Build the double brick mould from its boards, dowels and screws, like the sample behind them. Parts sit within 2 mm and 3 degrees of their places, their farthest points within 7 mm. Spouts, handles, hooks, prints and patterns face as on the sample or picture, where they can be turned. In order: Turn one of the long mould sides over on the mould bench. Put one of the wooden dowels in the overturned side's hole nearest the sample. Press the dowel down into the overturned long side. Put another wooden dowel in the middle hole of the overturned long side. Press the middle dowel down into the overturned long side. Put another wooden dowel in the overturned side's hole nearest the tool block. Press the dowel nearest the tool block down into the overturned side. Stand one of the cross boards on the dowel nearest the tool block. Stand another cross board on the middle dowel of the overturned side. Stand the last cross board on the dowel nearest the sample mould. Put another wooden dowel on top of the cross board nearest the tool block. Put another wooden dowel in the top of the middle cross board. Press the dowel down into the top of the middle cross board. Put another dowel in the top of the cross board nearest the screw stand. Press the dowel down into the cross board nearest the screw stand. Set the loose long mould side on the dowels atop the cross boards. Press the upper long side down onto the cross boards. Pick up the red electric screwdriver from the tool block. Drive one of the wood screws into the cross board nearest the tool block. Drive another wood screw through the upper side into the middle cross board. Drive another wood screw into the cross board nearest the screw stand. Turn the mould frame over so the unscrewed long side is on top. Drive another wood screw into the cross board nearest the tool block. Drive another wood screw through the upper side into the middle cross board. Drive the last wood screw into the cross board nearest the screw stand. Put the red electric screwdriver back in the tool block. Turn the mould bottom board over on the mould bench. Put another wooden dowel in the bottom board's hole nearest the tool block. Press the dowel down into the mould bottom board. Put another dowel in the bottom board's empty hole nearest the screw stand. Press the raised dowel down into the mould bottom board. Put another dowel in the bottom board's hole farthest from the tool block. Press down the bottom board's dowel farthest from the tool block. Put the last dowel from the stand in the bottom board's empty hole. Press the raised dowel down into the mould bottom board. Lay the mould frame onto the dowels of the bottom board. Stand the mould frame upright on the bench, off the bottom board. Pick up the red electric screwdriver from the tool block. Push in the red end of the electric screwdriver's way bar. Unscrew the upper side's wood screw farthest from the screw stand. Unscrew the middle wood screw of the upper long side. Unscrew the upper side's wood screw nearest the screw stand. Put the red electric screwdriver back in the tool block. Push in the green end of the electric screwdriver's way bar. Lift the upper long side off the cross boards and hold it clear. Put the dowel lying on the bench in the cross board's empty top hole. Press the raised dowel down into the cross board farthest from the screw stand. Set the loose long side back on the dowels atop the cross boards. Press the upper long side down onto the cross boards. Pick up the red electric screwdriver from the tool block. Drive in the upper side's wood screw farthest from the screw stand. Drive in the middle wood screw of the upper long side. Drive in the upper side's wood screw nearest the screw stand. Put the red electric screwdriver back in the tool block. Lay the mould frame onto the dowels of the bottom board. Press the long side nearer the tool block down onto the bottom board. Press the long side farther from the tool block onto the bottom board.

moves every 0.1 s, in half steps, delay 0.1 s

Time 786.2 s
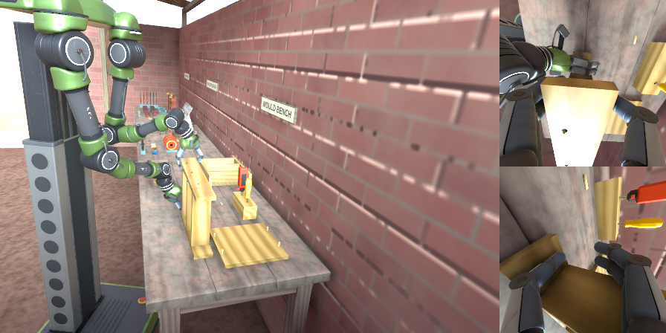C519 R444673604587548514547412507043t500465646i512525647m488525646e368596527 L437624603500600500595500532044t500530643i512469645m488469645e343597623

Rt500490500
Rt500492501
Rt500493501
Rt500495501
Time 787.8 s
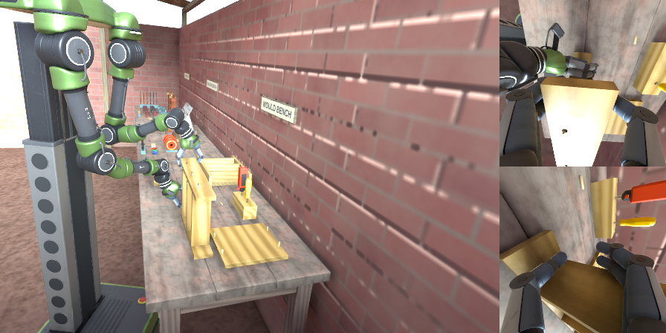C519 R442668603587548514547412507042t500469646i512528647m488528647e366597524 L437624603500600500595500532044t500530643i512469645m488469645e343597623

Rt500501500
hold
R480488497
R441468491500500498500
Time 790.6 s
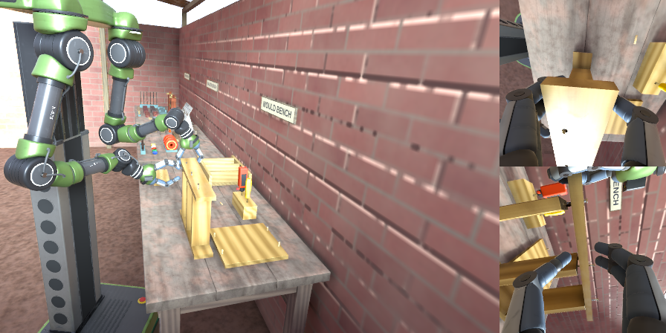C519 R432621570594497533499400494027t500479643i512522645m488523645e342593473 L437624603500600500595500532044t500530643i512469645m488469645e343597623

R551500519t500495502i500503501m500502501
R549498517
R545498515i500506502
R537498514
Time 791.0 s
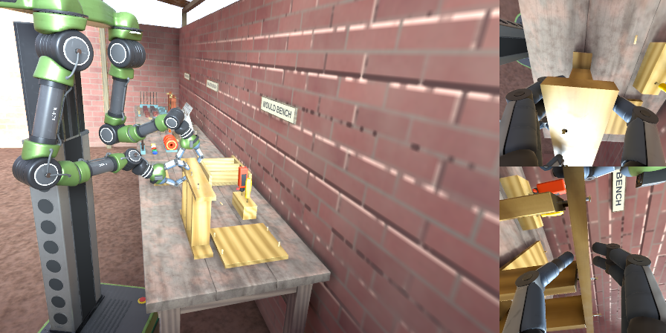C519 R440621572594498533499400494030t500476645i512523646m488523646e342595479 L437625603500600500595500532044t500530643i512469645m488469645e343597623

R523498509
R510498503
hold
hold
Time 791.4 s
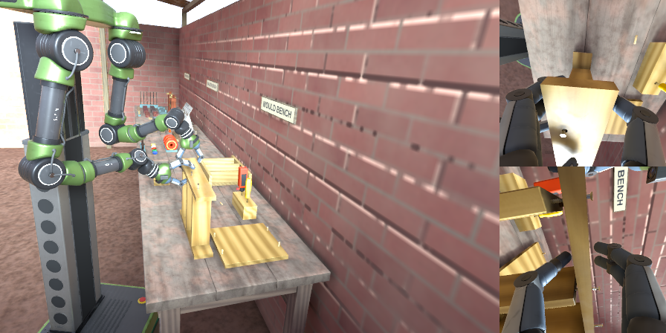C519 R444621574594498533499400494034t500474645i512525646m488524646e342596484 L437625603500600500595500532044t500530643i512469645m488469645e343597623

hold
R498500500t500504500i500496500m500497500
Ri500495500m500496500
Rt500504500m500496500
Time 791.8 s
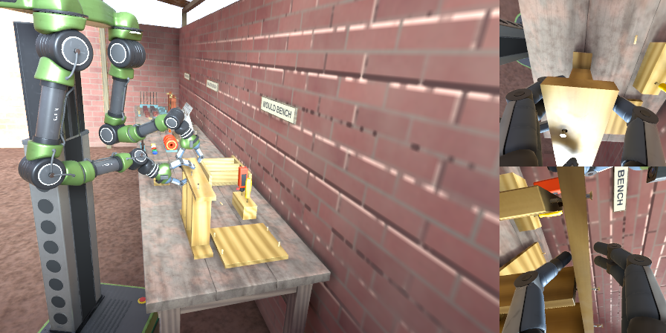C519 R444621574594498533500400494031t500475645i512523647m488523646e342596484 L437625603500600500595500532044t500530643i512469645m488469645e343597623

Rt500504500i500495500m500496500
Rt500504500i500495500m500496500
Rt500504500i500495500m500496500
Rt500504500i500495500m500496500
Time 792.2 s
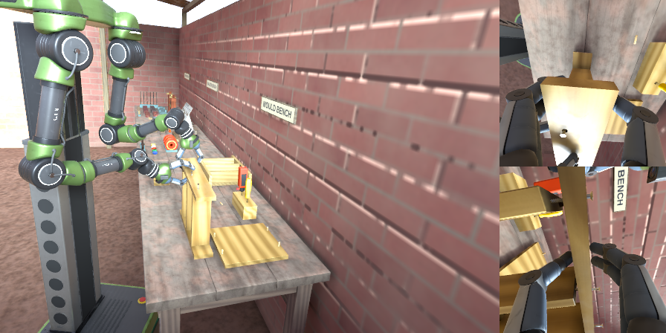C519 R444621574594498533500400494021t500480645i512518647m488519646e342596484 L437625603500600500595500532044t500530643i512469645m488469645e343597623

Rt500504500i500495500m500496500
Rt500504500i500500499m500496500
Rt500499500i500501500m500496500
Rt500506498i500494498m500496499
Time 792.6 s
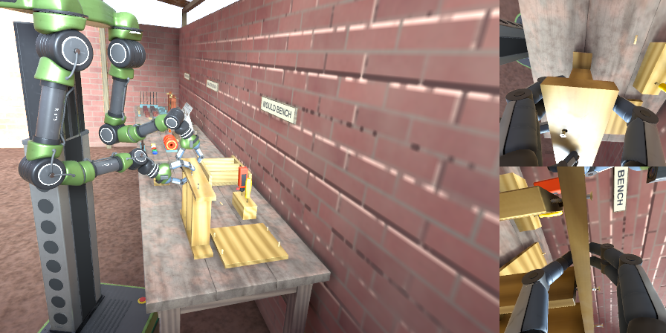C519 R444621574594498533500400494016t500483646i512516647m488516647e342596484 L437625603500600500595500532044t500530643i512469645m488469645e343597623

Rt500519491i500483494m500486494
Rt500530483i500475489m500477489
Rt500531481i500474487m500475487
Ri500474487
